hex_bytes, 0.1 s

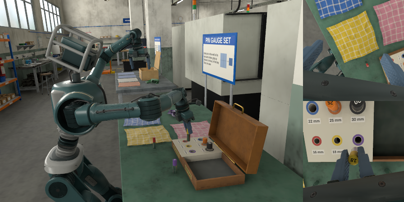R 172 473 1144, 24 97 9, 34 1 -94, 17. L -77 180 1525, 9 98 19, 90 0 -44, 110. Base. Camera 634, -1 26 97, 100 5 0

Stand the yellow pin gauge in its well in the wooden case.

8217A0857800800800FEF800800800800800800000800800800
